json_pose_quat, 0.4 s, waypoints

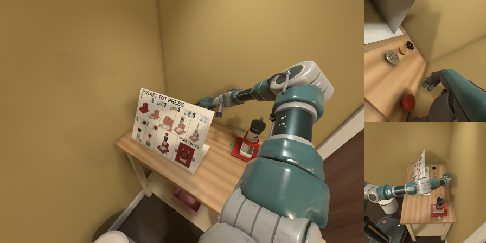R 517 -623 83, 33 -24 -91, 90 36 23, 63, tips 15 8 124, 24 86 126, 6 86 125, -10 40 66, -21 39 60. Base. Camera 115 -64 564, 57 -52 -64, -68 -73 0
{"arm": {"position": [0.517, -0.623, 0.083], "rotation": [0.207, 0.568, 0.797, 0.000], "gripper": 0.063, "thumb": [0.015, 0.008, 0.124], "index": [0.024, 0.086, 0.126], "middle": [0.006, 0.086, 0.125], "ring": [-0.010, 0.040, 0.066], "little": [-0.021, 0.039, 0.060]}, "base": [0.000, 0.000, 0.000]}

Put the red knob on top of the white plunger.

{"arm": {"position": [0.527, -0.626, 0.061], "rotation": [0.150, 0.587, 0.792, -0.075], "gripper": 0.053, "thumb": [0.015, 0.013, 0.124], "index": [0.024, 0.082, 0.126], "middle": [0.006, 0.081, 0.125]}, "base": [0.000, 0.000, -0.001]}
